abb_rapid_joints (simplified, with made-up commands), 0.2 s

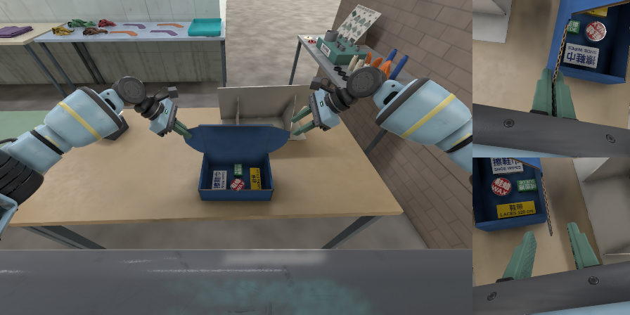R joints 82 46 -68 86 97 -67 -61, 562 -196 1061, 23 56 -80, 96 0 27, 40. L joints 78 37 -66 75 98 -71 -62, 572 167 1018, 11 -58 -81, -99 0 -13, 2. Torso joints 512. Base. Head 0 49. Camera 98 0 1434, 66 0 -75, 0 -100 0
T_ROB_R: MoveAbsJ [81.8,45.8,-68.4,85.8,97.2,-66.7,-60.6], v10, fine, tool0;
T_ROB_R: g_MoveTo 40.5;
T_ROB_L: MoveAbsJ [78.0,37.3,-66.2,74.9,97.8,-70.8,-62.1], v10, fine, tool0;
T_ROB_L: g_MoveTo 2.2;
Set_torso [512.0];
Set_base [0.0,0.0,0.0];
Set_head [-0.1,48.8];

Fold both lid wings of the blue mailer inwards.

T_ROB_R: MoveAbsJ [80.8,40.5,-68.9,77.0,100.1,-70.0,-63.2], v200, fine, tool0;
T_ROB_L: MoveAbsJ [77.8,37.4,-66.0,75.0,98.1,-70.6,-62.5], v10, fine, tool0;
T_ROB_L: g_MoveTo 0.4;
Set_base [-0.1,0.0,0.0];
Set_head [-0.1,48.7];
